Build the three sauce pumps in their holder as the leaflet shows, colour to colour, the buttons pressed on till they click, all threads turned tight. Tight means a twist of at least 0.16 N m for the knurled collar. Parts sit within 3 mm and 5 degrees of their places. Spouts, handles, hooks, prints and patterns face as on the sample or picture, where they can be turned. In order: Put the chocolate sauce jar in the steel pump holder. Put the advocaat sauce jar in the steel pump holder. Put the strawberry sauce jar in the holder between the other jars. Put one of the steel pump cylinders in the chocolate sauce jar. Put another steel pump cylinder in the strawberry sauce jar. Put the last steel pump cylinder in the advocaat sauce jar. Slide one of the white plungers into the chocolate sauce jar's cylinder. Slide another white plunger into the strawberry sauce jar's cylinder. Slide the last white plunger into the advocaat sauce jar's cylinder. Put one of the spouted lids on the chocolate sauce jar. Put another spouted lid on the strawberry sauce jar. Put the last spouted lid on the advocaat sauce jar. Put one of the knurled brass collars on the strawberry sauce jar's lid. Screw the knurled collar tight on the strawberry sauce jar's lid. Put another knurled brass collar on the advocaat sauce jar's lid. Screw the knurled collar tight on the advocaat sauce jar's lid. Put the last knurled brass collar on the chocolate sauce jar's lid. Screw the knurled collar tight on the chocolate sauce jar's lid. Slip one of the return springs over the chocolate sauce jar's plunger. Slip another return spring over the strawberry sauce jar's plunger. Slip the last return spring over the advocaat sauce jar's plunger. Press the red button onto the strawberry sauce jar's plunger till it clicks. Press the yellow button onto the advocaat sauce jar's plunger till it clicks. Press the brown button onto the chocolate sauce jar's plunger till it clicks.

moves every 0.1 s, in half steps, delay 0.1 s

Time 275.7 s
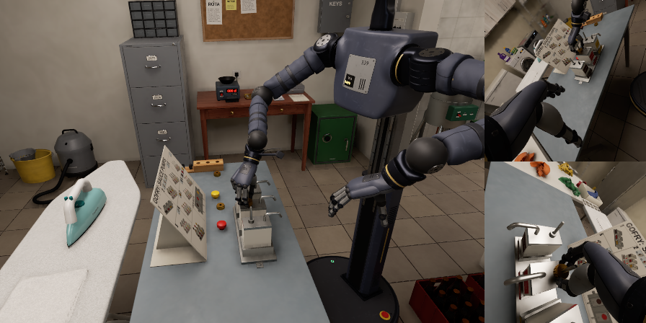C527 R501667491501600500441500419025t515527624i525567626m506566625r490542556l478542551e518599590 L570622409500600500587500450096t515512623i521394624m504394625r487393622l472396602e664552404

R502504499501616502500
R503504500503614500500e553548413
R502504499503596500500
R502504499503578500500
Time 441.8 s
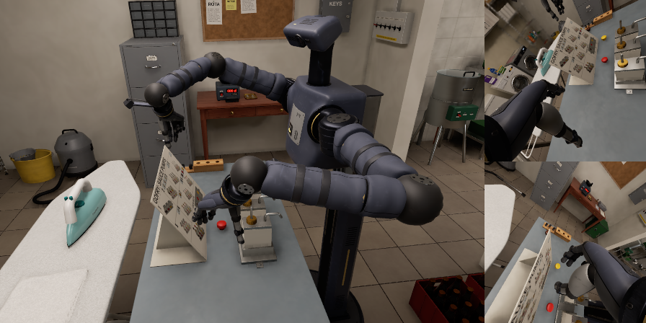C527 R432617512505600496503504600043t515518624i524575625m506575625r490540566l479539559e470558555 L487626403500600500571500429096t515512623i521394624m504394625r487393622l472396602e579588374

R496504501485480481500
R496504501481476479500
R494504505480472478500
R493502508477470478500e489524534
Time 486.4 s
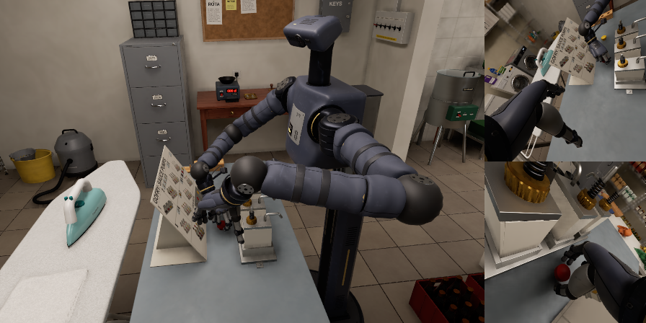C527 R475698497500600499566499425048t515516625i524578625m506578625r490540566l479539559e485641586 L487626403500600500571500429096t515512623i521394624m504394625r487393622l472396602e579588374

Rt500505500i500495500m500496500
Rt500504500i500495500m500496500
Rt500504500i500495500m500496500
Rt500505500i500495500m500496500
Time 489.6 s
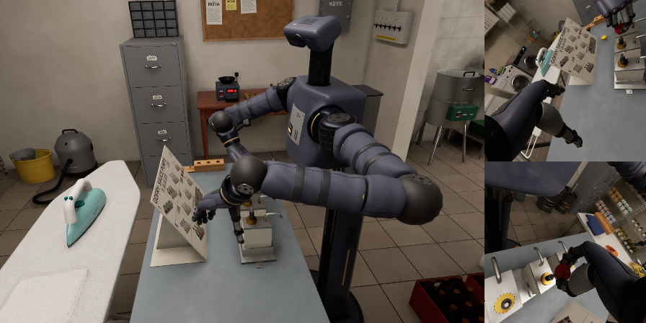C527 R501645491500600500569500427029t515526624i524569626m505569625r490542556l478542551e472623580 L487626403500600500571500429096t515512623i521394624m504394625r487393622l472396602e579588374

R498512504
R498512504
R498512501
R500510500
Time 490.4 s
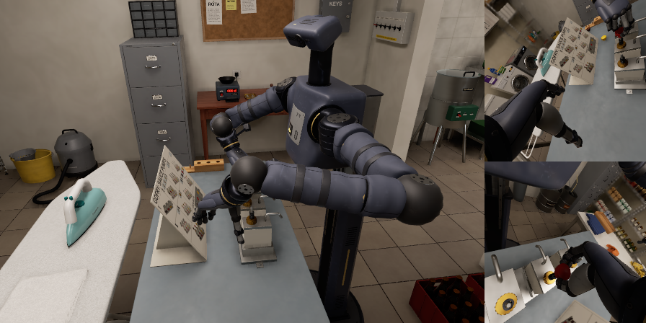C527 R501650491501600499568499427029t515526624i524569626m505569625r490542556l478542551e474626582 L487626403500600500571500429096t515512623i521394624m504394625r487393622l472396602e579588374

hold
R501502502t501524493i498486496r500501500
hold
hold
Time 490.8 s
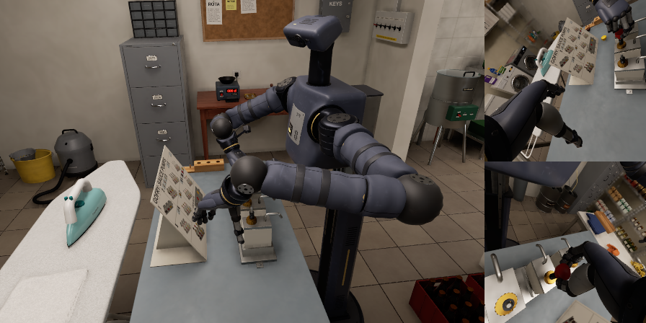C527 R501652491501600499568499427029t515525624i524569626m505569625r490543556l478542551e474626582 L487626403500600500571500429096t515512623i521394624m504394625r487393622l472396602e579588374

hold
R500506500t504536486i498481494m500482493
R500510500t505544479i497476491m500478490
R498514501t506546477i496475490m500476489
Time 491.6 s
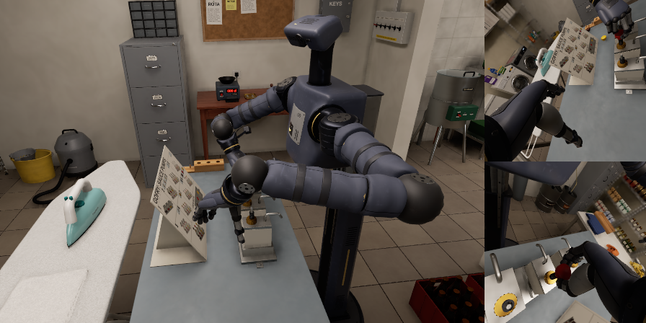C527 R501652491501600498568498427028t514525624i522568625m506569624r490543556l478542551e475627582 L487626403500600500571500429096t515512623i521394624m504394625r487393622l472396602e579588374

R498530501
hold
R498526504
R498520504
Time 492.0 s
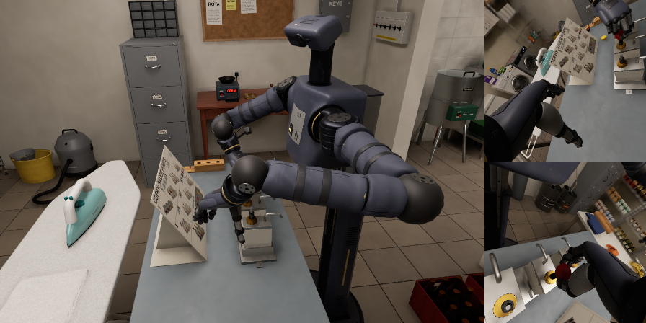C527 R501653491500600498568498427028t514526624i524568625m506569624r490543556l478542551e475627582 L487626403500600500571500429096t515512623i521394624m504394625r487393622l472396602e579588374

R497512503
R498506501
R498500501
hold
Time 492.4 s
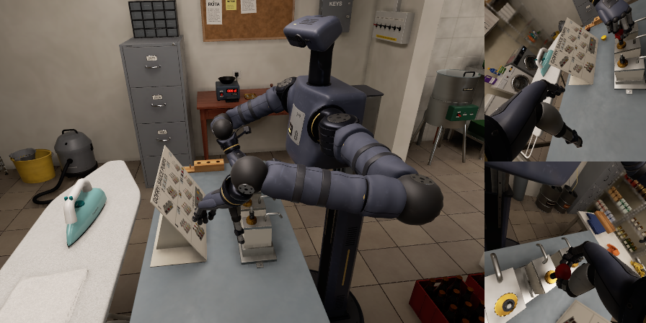C527 R501652491501600499568499427028t514526624i524568625m506569625r490543556l478542551e474627582 L487626403500600500571500429096t515512623i521394624m504394625r487393622l472396602e579588374

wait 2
Rt503526492i498487497m500488496
Rt501500500i500499500m500499500
Rt500499500i500501500m500501500
Rt500498500i500503500m500503500
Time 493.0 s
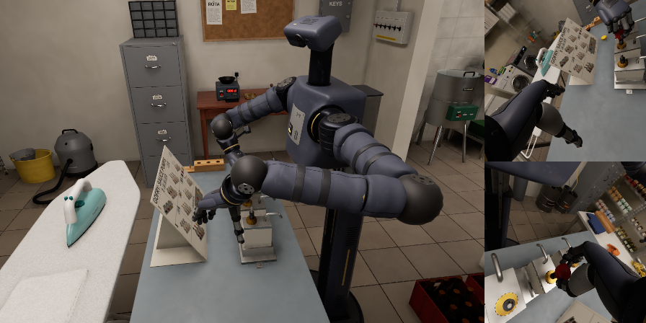C527 R501652491501600499568499427030t514524624i524568625m506569625r490543556l478542551e474627582 L487626403500600500571500429096t515512623i521394624m504394625r487393622l472396602e579588374

Rt500498500i500504500m500504500
Rt500492500i500508500m500508500r500499502l500499501
R500500500i500508500m500508500r500500504l501497503
Rt500495500i500503500m500503500r500499504l501498505
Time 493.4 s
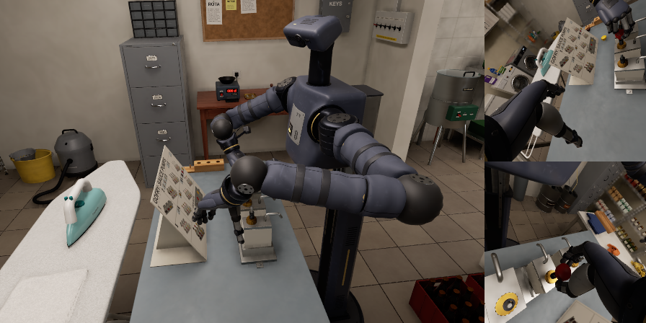C527 R501652491501600499568499427039t514520624i524574625m506574625r490543556l478541551e474627582 L487626403500600500571500429096t515512623i521394624m504394625r487393622l472396602e579588374

Rt501499500m501499500
Rt501501500r500497504l500500502
Rr500498504l500500502
Rt500501500r500499505
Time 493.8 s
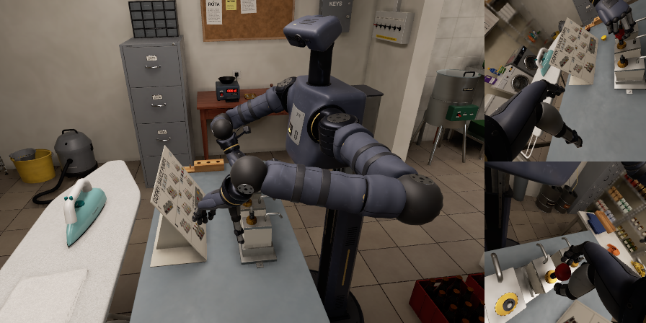C527 R501652491501600499568499427047t515516624i524577625m506577625r490541561l479539556e474627582 L487626403500600500571500429096t515512623i521394624m504394625r487393622l472396602e579588374

Rr500500502l500500502
Rr500500502l500500502
hold
R500496500l501500502
R500490500
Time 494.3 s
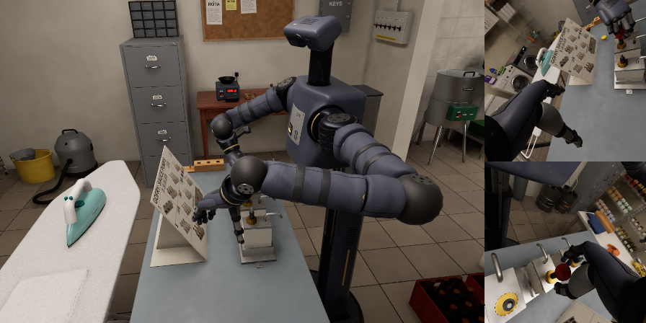C527 R501652491501600499568499427046t515517624i524577625m507577625r490540566l478539559e474627582 L487626403500600500571500429096t515512623i521394624m504394625r487393622l472396602e579588374

R500476503
R498456507
R483450527500502500500
R464462560502506499500
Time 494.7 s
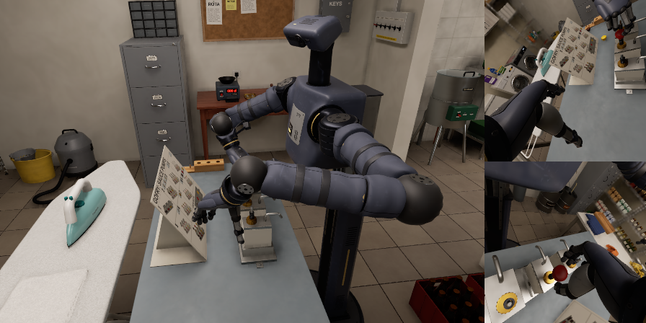C527 R501647492501600499568499427046t515517624i524577625m507577625r490540566l479539560e473624582 L487626403500600500571500429096t515512623i521394624m504394625r487393622l472396602e579588374

R448484585500508500500
R443510598500508500500
R444532596500508500500
R446544590501510502500
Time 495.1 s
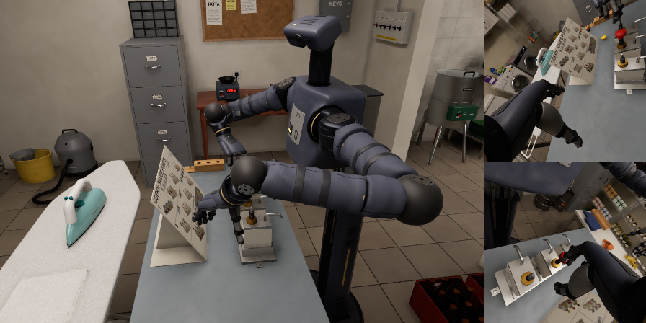C527 R491643508501600499564499423045t515517624i524577625m507577625r490540566l479539560e477621599 L487626403500600500571500429096t515512623i521394624m504394625r487393622l472396602e579588374

R448554585503510500500e552492584
R450562581503510500500
R453570579500510500500
R455576575500510500500
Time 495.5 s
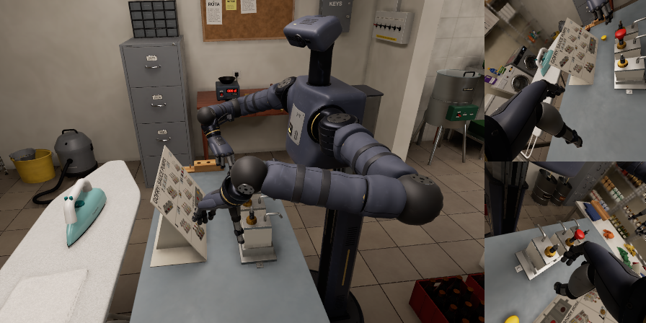C527 R479654527500600500558499419045t515517624i524577625m507577625r490540566l479539560e489620617 L487626403500600500571500429096t515512623i521394624m504394625r487393622l472396602e579588374

R458582569501508502500
R462588561501508502500
R467592555501508502500
R470592549501508502500
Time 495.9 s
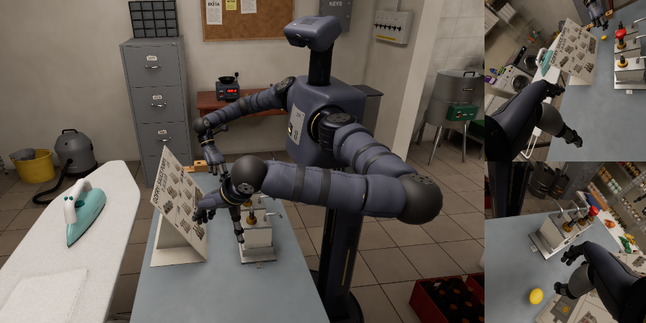C527 R470672542500600499553499415045t515517624i524577625m507577625r490540566l479539560e498622626 L487626403500600500571500429096t515512623i521394624m504394625r487393622l472396602e579588374

R477580539501506502500
R486556524
R493530511
R497510503500502500500
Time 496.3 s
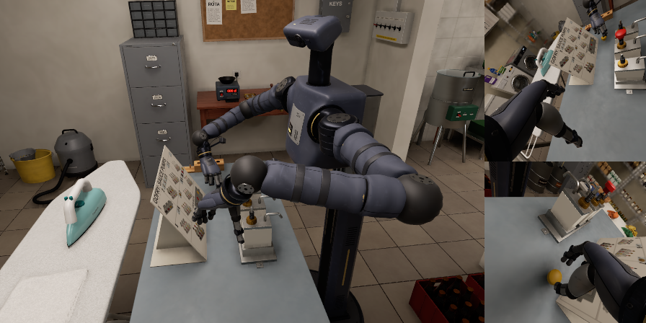C527 R465689551500600500549500413045t515517624i524577625m507577625r490540566l479539560e502625627 L487626403500600500571500429096t515512623i521394624m504394625r487393622l472396602e579588374

hold
hold
hold
R500512500t500498500i500502500m500502500
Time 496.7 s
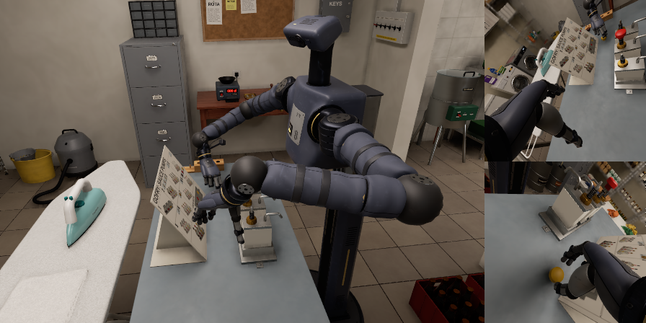C527 R465690551500600500548500412045t515517624i524577625m507577625r490540566l479539560e502626626 L487626403500600500571500429096t515512623i521394624m504394625r487393622l472396602e579588374

R500524500501498502500
R502528499
R500526500
R501520502
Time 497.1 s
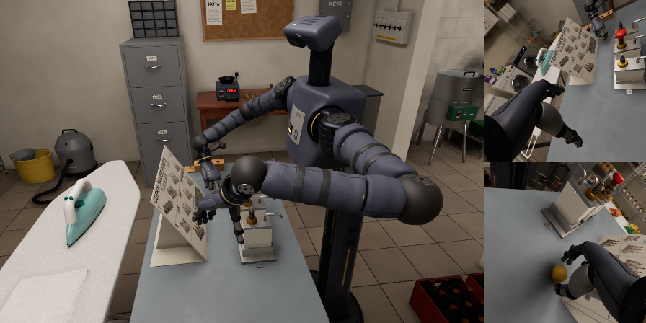C527 R465695551499600500549501413049t515515624i524578625m507579625r490540566l479539560e502627625 L487626403500600500571500429096t515512623i521394624m504394625r487393622l472396602e579588374

R500512500
R500506500
hold
hold
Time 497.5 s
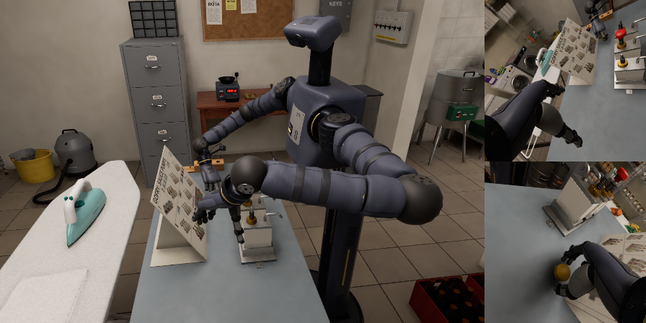C527 R465698551499600500549501413049t515515624i524579625m507579625r490540566l479539560e502629625 L487626403500600500571500429096t515512623i521394624m504394625r487393622l472396602e579588374

hold
Rt500505500i500495500m500495500
hold
Rt500505500i500495500
Rt500504500i500495500m500495500
Rt500504500i500495500
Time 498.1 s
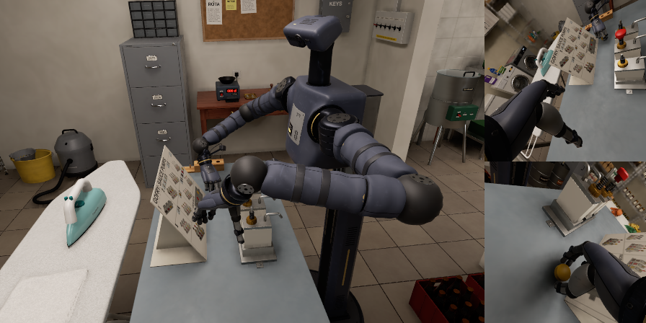C527 R465698551499600500549501413040t515519624i524574625m507574625r490540566l479539560e502629625 L487626403500600500571500429096t515512623i521394624m504394625r487393622l472396602e579588374

Rt500504500i500495500m500496500
Rt500504500i500495500m500495500
Rt500501500i499499500m499500500
Rt501510498i499496499m499497499r500500499l500500499
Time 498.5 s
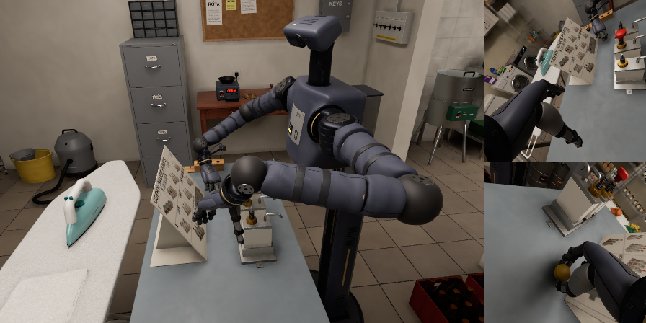C527 R465698551499600500549501413033t515522625i524569626m507570625r490540566l479539560e502629625 L487626403500600500571500429096t515512623i521394624m504394625r487393622l472396602e579588374

Rt502520494i498491497m500493497r500500497l500500497
Rt502527492i498487496m500489496
Rt502524493m500488496r500500497l501500497
R500498500t502524493i498486496m500487496r500500497l501501497
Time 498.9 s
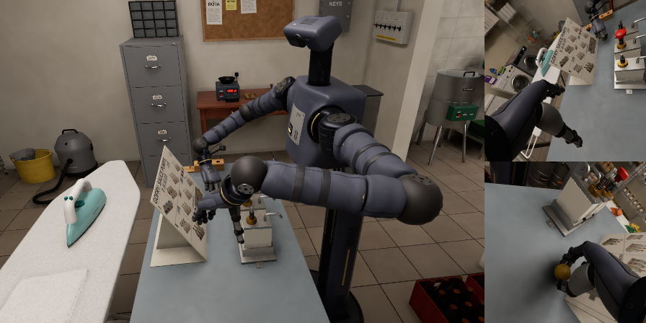C527 R465698551499600500549501413030t515525624i524569625m506570625r490540564l479539557e502629625 L487626403500600500571500429096t515512623i521394624m504394625r487393622l472396602e579588374

R500492500r500500497
R502480499500498500500r500500497l500500498
R506466495500496500500t502525492r500500497l500500498e493482508
R513444487500490500500
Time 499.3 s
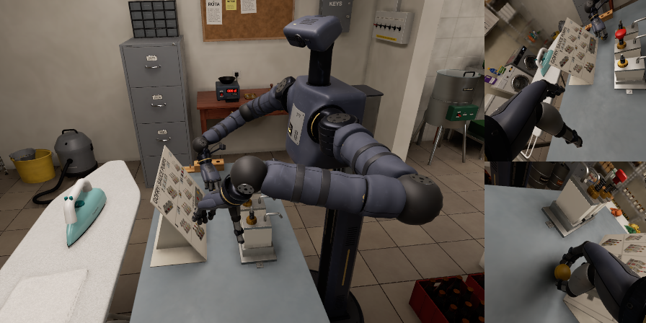C527 R465696551499600500549501413029t515524624i524568625m507569625r491540560l479540554e502628625 L487626403500600500571500429096t515512623i521394624m504394625r487393622l472396602e579588374

R521424478500484500500r500501498l500501498
R529410469500478500500
R535402464500474500500
R539402459499470498500r499501499l500501499
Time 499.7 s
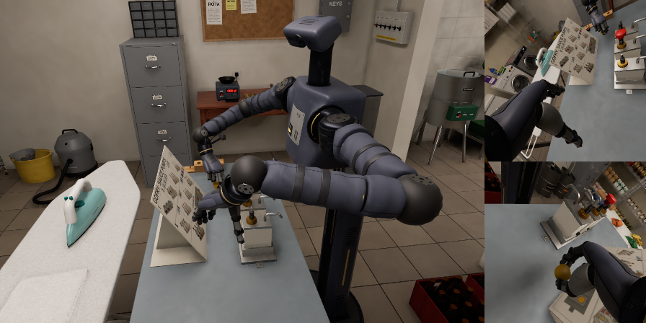C527 R469680547499600500559501419029t515524624i524568625m507569625r491540558l479541552e499623626 L487626403500600500571500429096t515512623i521394624m504394625r487393622l472396602e579588374

R542404456499470498500
R545406454500470500500
R548410451502468499500r500501499e448484455
R553418445500468497500e445484444
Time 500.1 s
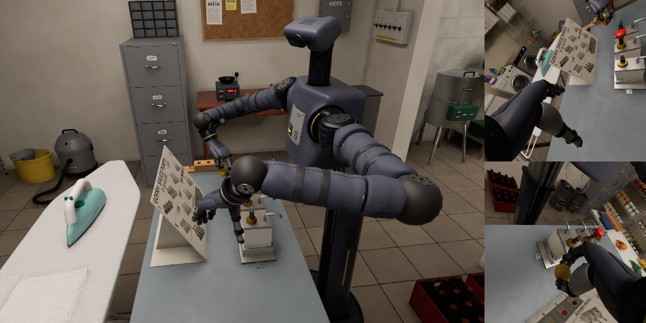C527 R478659537498600499575501434029t515525624i524568625m507569625r490541557l478542551e492620620 L487626403500600500571500429096t515512623i521394624m504394625r487393622l472396602e579588374

R558426438499470498500
R563442434500474500500
R564468433500478500500
R551496446499482498500
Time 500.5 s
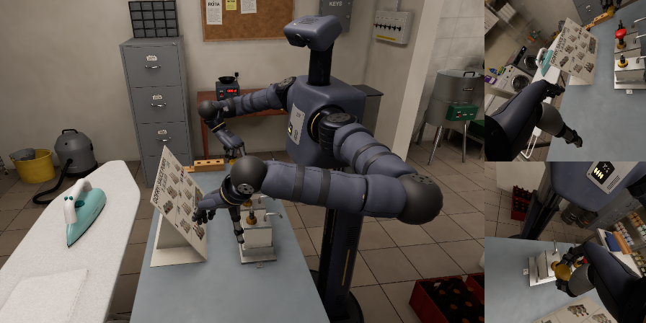C527 R490643524499600500588501453029t515525624i524568625m507569625r490542556l478542551e480618606 L487626403500600500571500429096t515512623i521394624m504394625r487393622l472396602e579588374

R529520472499488498500
R509524492
R501514502
hold
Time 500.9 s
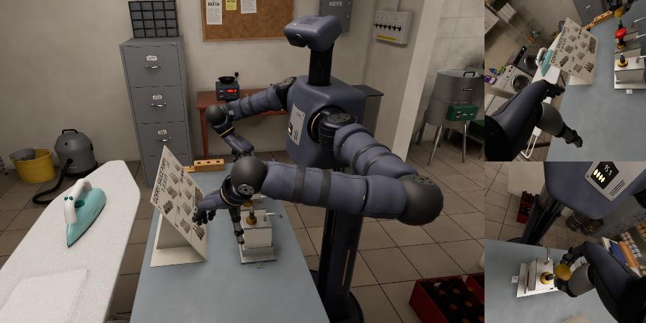C527 R498645517499600500592500462029t515525624i524568625m507569625r490542556l478542551e476621597 L487626403500600500571500429096t515512623i521394624m504394625r487393622l472396602e579588374

R500500500500500500500
hold
R499502498
R500508500
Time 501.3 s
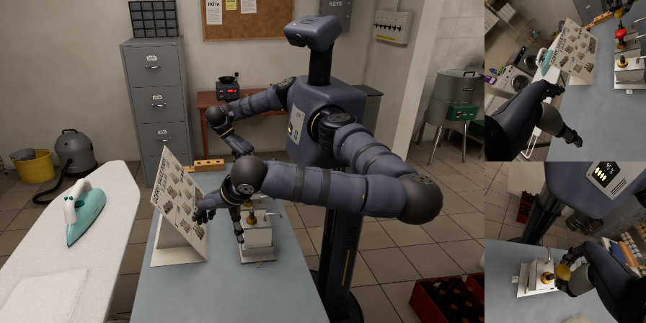C527 R498646517499600499592500462029t515525624i524568625m507569625r490542556l478542551e476621597 L487626403500600500571500429096t515512623i521394624m504394625r487393622l472396602e579588374

R501510502
R501512502
R500512500
R500510500
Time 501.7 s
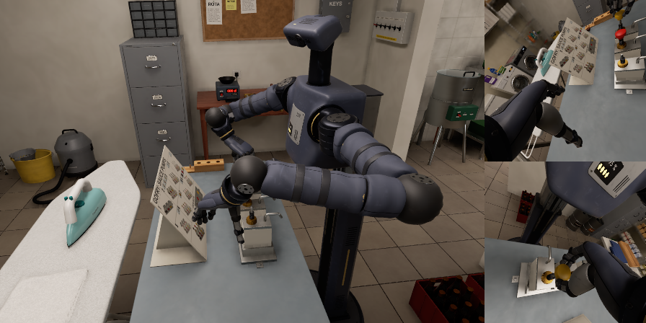C527 R498648517499600499592500462029t515525624i524568625m507569625r490542556l478542551e477622598 L487626403500600500571500429096t515512623i521394624m504394625r487393622l472396602e579588374

R500510500
R500512503
R500512503
R500512500
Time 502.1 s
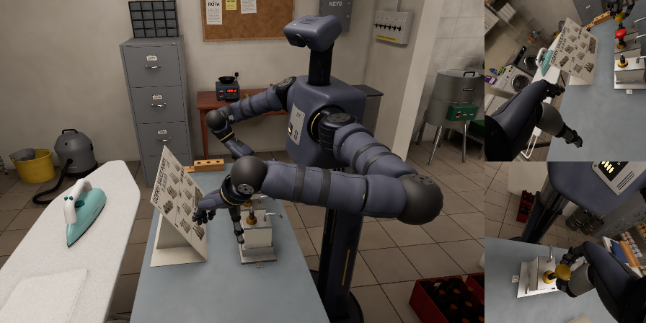C527 R498650517499600499592500462029t515525624i524568625m507569625r490542556l478542551e478623598 L487626403500600500571500429096t515512623i521394624m504394625r487393622l472396602e579588374

R500514500
R498514501
hold
hold
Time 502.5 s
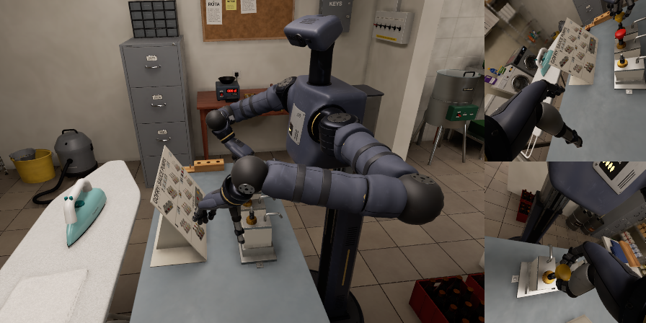C527 R498650517499600499592500462029t515524624i524568625m507569625r490542556l478542551e478623598 L487626403500600500571500429096t515512623i521394624m504394625r487393622l472396602e579588374

R498506501
R500500500t502525493i499488497m499487495r500501499
R502494499
R502488499
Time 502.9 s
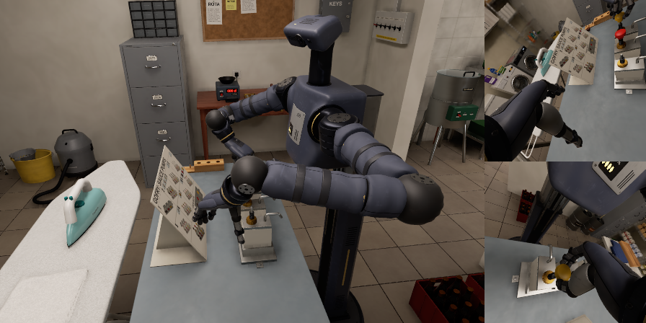C527 R498650517499600499592500462029t515524624i524568625m506569625r490542556l478542551e478623598 L487626403500600500571500429096t515512623i521394624m504394625r487393622l472396602e579588374

hold
hold
hold
hold
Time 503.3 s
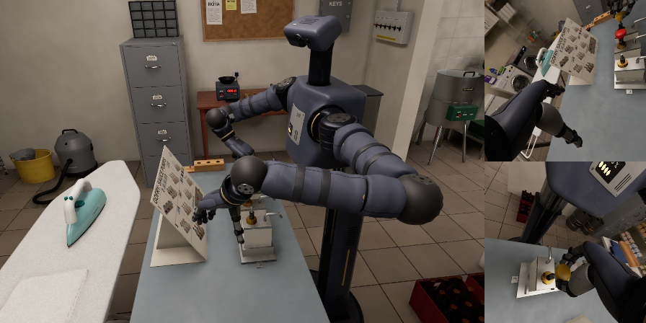C527 R498648516499600499592500462029t515524624i524568625m506569625r490543556l478542551e477623597 L487626403500600500571500429096t515512623i521394624m504394625r487393622l472396602e579588374

R498500501
R500500503
R498500504
R500500503
R500504503
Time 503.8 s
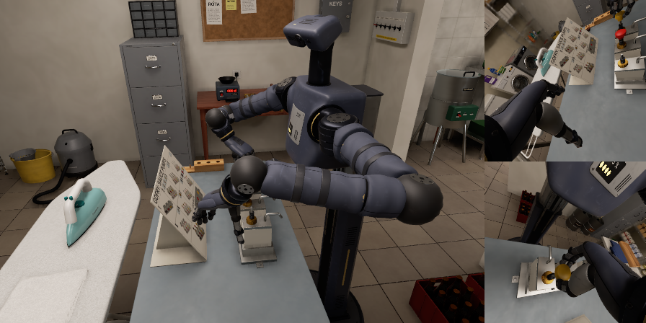C527 R498648517499600499592500462029t515524624i524568625m506569625r490543556l478542551e477622598 L487626403500600500571500429096t515512623i521394624m504394625r487393622l472396602e579588374

R501508502
R500512500
R500512500
R500510500
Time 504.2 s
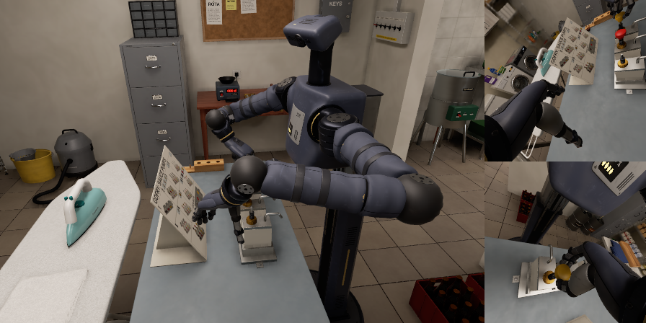C527 R498650517499600499592500462029t515524624i524568625m506569625r490543556l478542551e478623598 L487626403500600500571500429096t515512623i521394624m504394625r487393622l472396602e579588374

R500508500
hold
R500502500
hold
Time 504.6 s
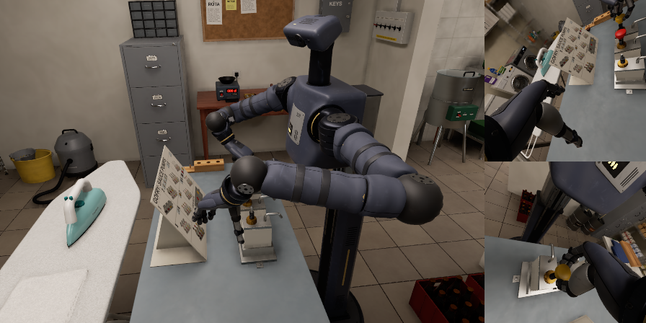C527 R498651517499600499592500462029t515524624i524568625m506569625r490543556l478542551e478624598 L487626403500600500571500429096t515512623i521394624m504394625r487393622l472396602e579588374

hold
hold
R500504500t504536486i497481494m500482492
R500510500t505544479i496477492m499478489
R501514502t506546478i496475491m499476489
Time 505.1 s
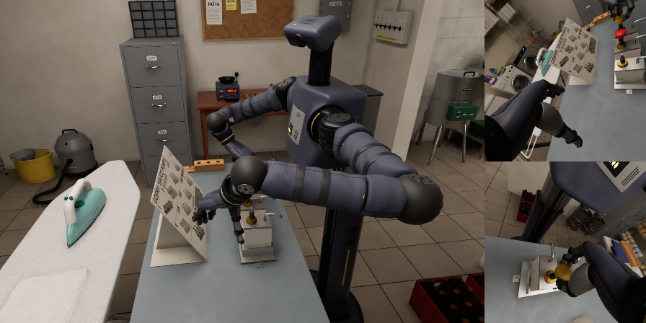C527 R498652517499600499592500462028t515525624i524567625m506568625r490543556l478542551e478624598 L487626403500600500571500429096t515512623i521394624m504394625r487393622l472396602e579588374

R500518503
R498522501
R498526501t507546477m501477490
R498528501
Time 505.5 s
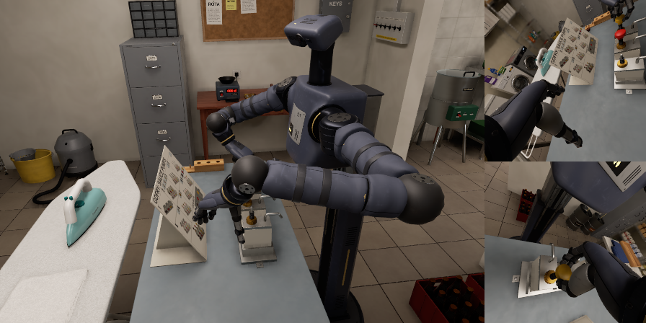C527 R498652517499600499592500462028t514525624i523567625m505568624r490543556l478542551e479624599 L487626403500600500571500429096t515512623i521394624m504394625r487393622l472396602e579588374

R498528501
hold
R497526503
R497520503
